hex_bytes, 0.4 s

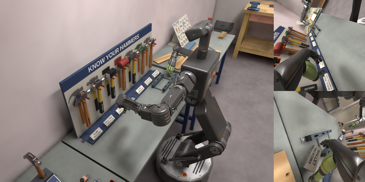R 299 1142 1749, -39 92 4, -8 1 -100, 96, tips 15 -19 119, 21 112 120, 4 112 122, -13 114 118, -28 110 98. L -89 986 1030, -29 94 18, -54 0 -84, 29, tips 15 -25 124, 24 -69 125, 6 -69 125, -9 -40 66, -21 -39 59. Base. Camera 1186, -1 62 78, 100 2 0

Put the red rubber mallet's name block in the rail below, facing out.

8638028EF800800800000800800800800800800800800800800800800800800800800800800800800800B1B800800800800800800800800800800800800800800800800800800
